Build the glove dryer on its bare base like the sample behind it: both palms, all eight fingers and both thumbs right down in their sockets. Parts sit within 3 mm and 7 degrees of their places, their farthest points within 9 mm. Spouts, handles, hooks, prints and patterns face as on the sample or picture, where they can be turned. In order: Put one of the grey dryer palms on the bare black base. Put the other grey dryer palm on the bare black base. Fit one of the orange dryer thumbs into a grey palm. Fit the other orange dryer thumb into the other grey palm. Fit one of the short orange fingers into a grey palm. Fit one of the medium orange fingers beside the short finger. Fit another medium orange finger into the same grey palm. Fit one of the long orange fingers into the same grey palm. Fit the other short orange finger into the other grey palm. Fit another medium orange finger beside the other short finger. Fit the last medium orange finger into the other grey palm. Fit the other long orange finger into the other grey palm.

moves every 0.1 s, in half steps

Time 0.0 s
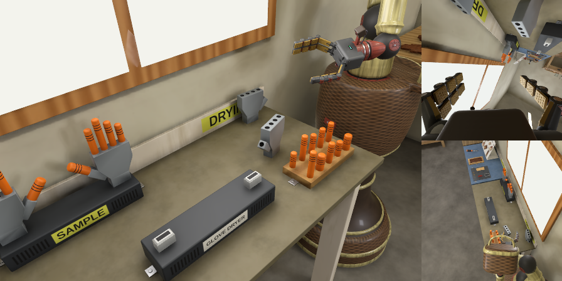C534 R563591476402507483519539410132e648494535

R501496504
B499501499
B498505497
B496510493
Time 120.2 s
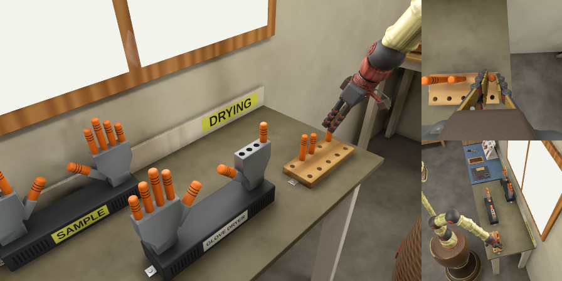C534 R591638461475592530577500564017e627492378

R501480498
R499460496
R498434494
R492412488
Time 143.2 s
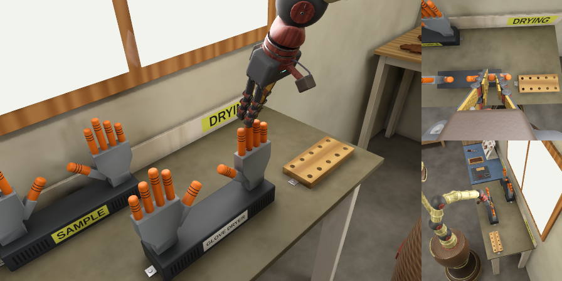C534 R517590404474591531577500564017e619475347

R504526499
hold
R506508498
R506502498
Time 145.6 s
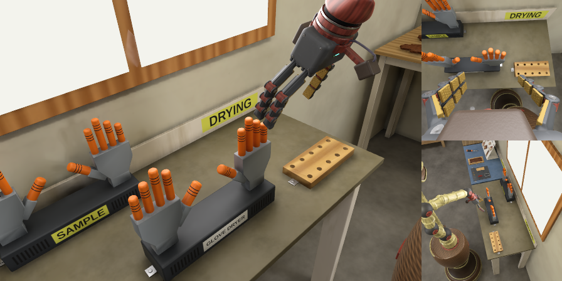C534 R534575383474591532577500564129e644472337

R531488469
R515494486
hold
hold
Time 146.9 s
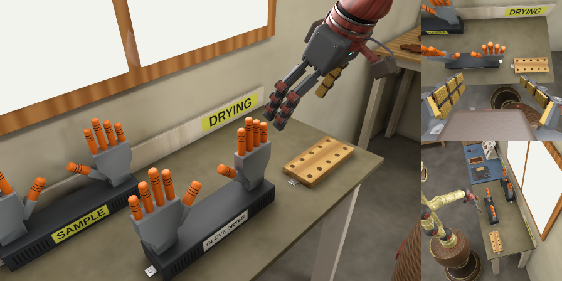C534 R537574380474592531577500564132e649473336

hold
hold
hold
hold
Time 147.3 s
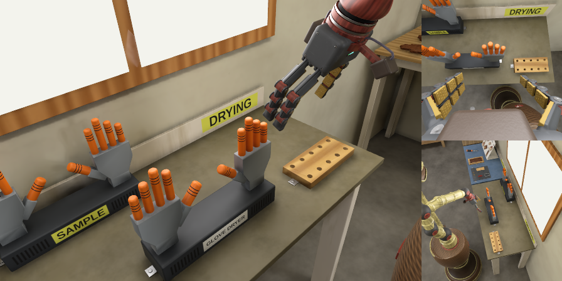C534 R537574380474592531577500564132e649473336

hold
hold
hold
hold
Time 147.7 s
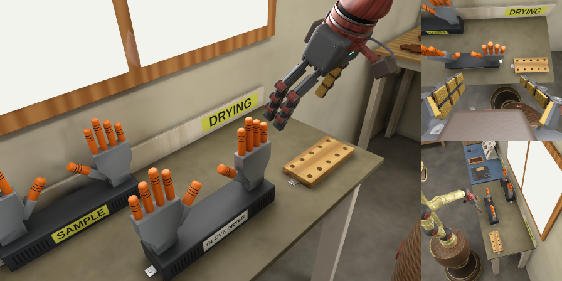C534 R537574380474592531577500564132e649473336

done
